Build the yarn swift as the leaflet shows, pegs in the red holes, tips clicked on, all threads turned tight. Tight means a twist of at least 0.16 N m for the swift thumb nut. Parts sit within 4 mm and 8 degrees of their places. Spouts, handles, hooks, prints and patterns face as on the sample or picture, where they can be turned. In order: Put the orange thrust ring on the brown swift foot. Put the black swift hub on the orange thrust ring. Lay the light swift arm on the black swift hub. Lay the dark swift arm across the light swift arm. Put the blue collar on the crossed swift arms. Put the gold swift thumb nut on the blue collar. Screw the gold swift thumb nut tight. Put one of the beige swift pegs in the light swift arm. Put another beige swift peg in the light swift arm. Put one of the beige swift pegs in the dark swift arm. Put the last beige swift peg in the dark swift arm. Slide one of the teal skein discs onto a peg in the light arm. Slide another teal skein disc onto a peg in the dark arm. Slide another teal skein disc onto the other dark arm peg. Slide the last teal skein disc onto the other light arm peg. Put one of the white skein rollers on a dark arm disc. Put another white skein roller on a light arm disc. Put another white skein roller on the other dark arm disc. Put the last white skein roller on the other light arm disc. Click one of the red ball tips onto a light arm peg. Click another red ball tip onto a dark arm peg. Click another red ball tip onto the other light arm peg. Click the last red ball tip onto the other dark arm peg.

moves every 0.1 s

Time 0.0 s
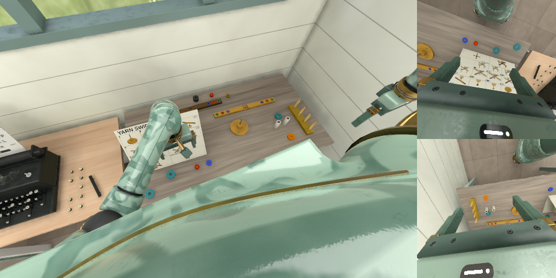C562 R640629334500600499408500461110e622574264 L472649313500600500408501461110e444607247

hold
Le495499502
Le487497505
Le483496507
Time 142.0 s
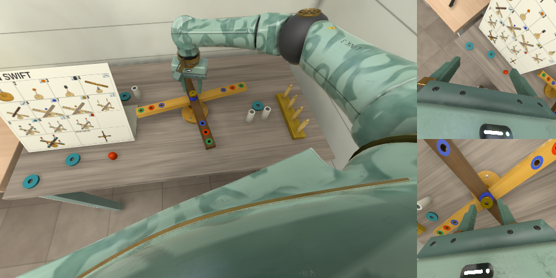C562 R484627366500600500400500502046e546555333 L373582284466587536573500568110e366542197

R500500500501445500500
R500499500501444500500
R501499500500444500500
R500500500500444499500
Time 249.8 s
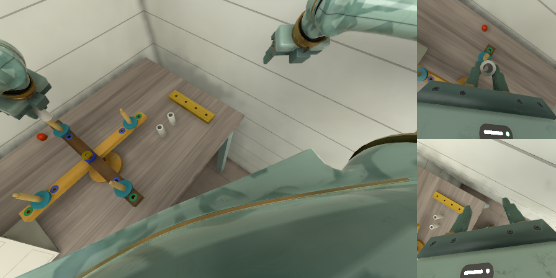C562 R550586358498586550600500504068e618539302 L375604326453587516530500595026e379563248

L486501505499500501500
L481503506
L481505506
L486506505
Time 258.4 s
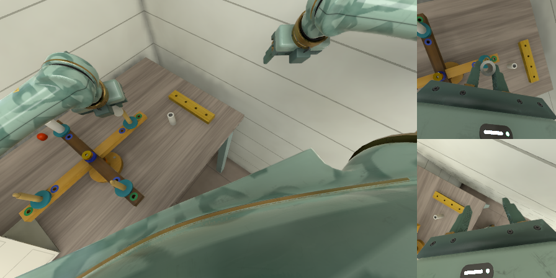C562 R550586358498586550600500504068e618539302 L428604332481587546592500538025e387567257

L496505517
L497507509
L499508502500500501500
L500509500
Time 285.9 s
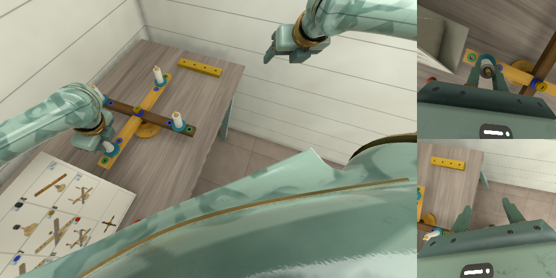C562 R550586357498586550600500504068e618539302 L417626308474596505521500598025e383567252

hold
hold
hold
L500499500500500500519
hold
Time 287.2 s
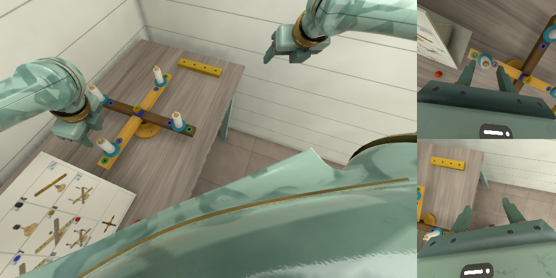C562 R550586358498586550600500504068e618539302 L417610308474596505517500599047e380554254

L493445494499486500500
L487446490500484500500
L478455484500484500500
L468467477499484500500e483475471
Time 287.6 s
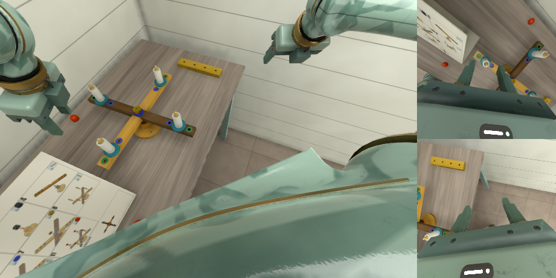C562 R550586357498586550600500504068e618539302 L411586304473596498493500600048e376535252

L461485472499484500500
L457504471500484500500
L457518470500485500500
L460525471499485500500
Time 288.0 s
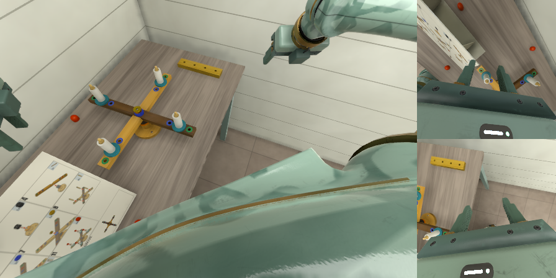C562 R550586358498587550600500504068e618539302 L394586292475596492470500595048e369535235

L462528471499485500500
L464530469500485500500
L466530468500485500500
L467530466500484501500
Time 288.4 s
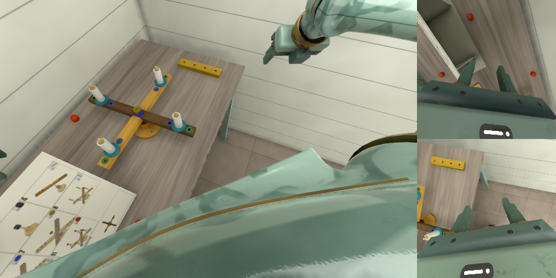C562 R550586358498586550600500504068e618539302 L378599279478597486449501586048e365541219

L469530465500485501500
L472529464500485500500
L474529462500485500500
L475530460500485500500
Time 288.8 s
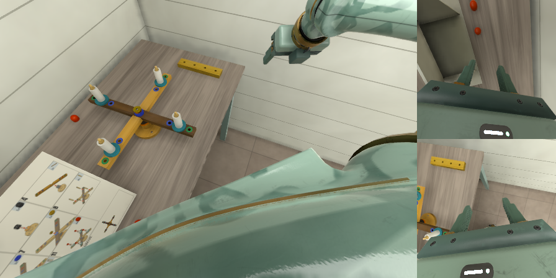C562 R550586358498586550600500504068e618539302 L365612264481596482431500572048e365544203

L477529459500485500500
L479529458500485501500
L481529457501485501500
L483529457501485500500
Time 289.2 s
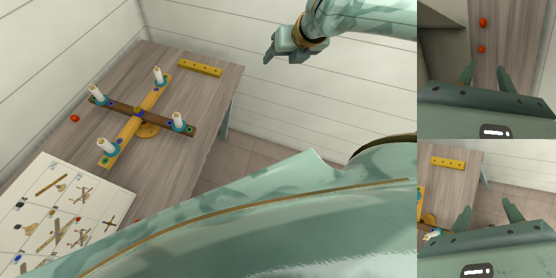C562 R550586358498586550600500504068e618539302 L356625246485596478416500555048e367543191

L483530457500485500500
L483531458500485500500
L484532460500485500500
L486532462500486500500
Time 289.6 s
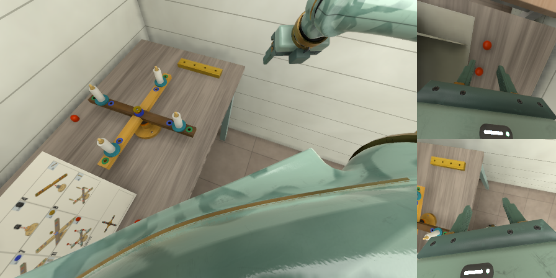C562 R550586358498586550600500504068e618539302 L349639228491597475406500534048e369542186

L489531469500488500500
L493529481501491501500
L497521492501495501500
L499509498500498500500
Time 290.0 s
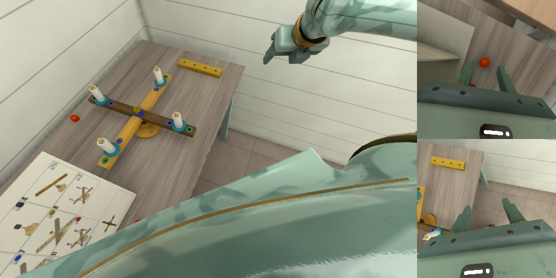C562 R550586358498586550600500504068e618539302 L345650219494597475402500521048e368544187

L500501499
hold
hold
L501506501
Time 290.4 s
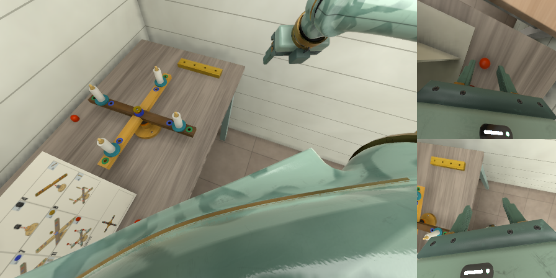C562 R550586358498586550600500504068e618539302 L345652218495597475402500520048e368545188

L502513501
L502517501
L501518500
L500516500
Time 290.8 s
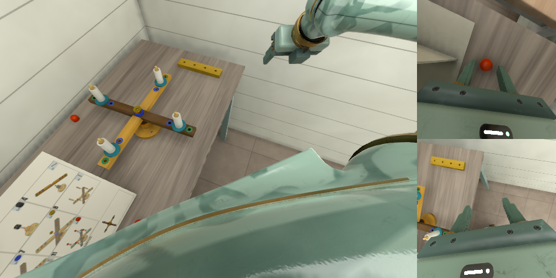C562 R550586358498586550600500504068e618539302 L346659219495597475402500520048e368549191

L500512500
L500507500
hold
hold
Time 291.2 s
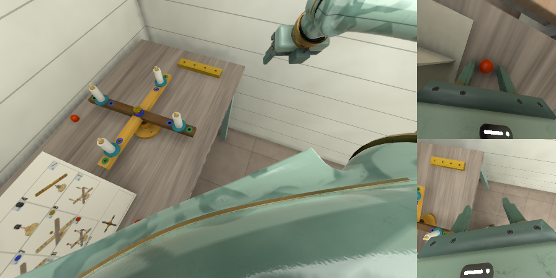C562 R550586358498586550600500504068e618539302 L345662219495597475402500520048e368551193

L501499500500500500460
L501499500500500500460
L500500500500500500463
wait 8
L500501499
hold
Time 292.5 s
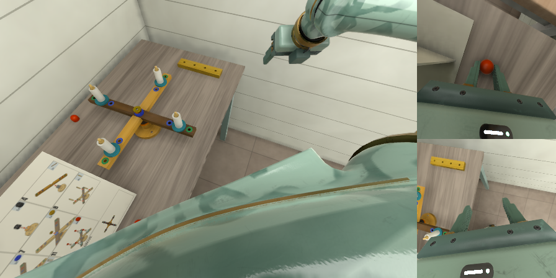C562 R550586358498586550600500504068e618539302 L345662219495597475402500520028e368551193

hold
L500489504500503500500
L499477512500507500500
L497471526500511500500
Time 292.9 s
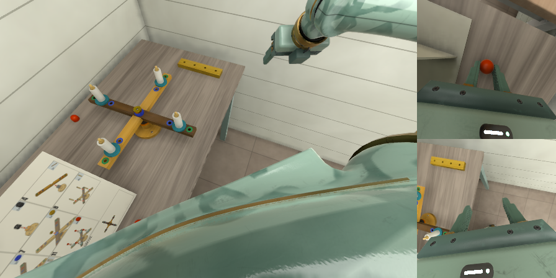C562 R550586358498586550600500504068e619539302 L345657221493597475403500525028e368549191

L497472540500514500500
L496475549500516500500
L495478552500516500500
L495480553500517500500e496505528
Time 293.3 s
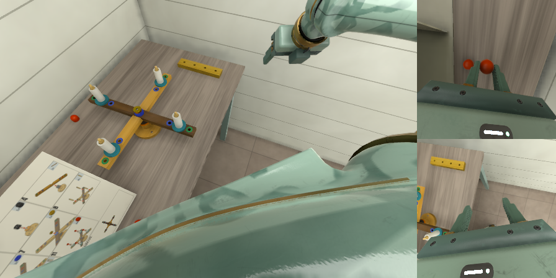C562 R550586358498586550600500504068e618539302 L343645243487597478413500549028e367549197

L496481552500517500500e496504533
L496482554500516501500e498505533
L497483554500516501500
L499482554500517500500
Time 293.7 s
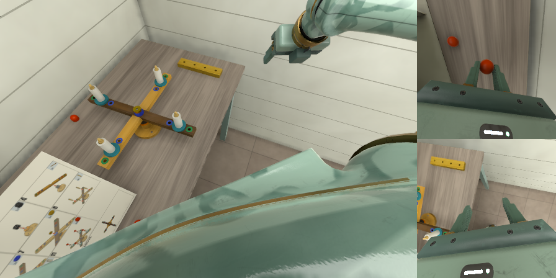C562 R550586358498586550600500504068e618539302 L342637266482597481428500569028e366551211

L503480554500517500500
L509479552500517500500
L515479549500517500500
L523478545501517500500
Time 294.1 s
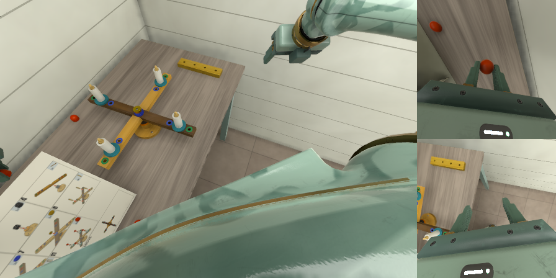C562 R550586358498586550600500504068e618539302 L347628288478597486448500585028e368552226

L531476540501517501500
L538477532500516501500
L543477527500516500500e504490518
L547478519500517499500
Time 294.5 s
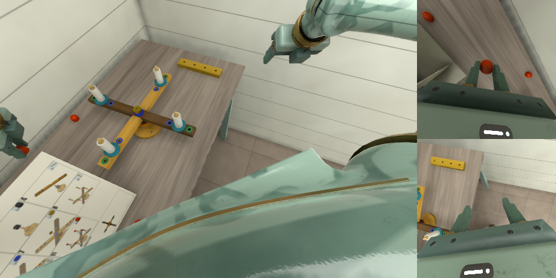C562 R550586358498586550600500504068e618540302 L364618302475596493471499596028e369549235

L551480513500517499500
L552482507500516500500
L554482504499516500500
L554484501499517499500
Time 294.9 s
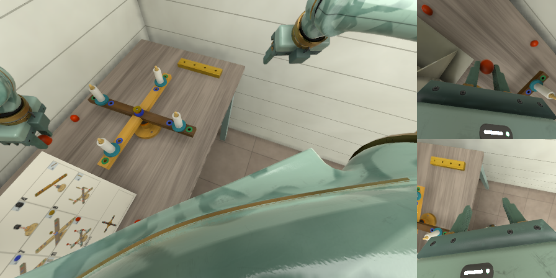C562 R550586358498586550600500504068e618539302 L386610305473596499495500600028e371546240

L555485500499517499500
L555487500500516499500
L555490500500516500500
L555496501500516500500
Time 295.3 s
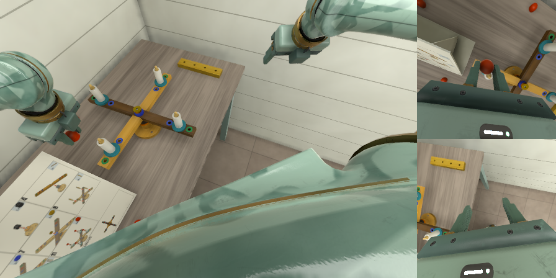C562 R550586358498586550600500504068e618539302 L410605305474596506520500598028e374543248

L551503500499516499500
L537512500499513499500
L522518500500510499500
L509513500
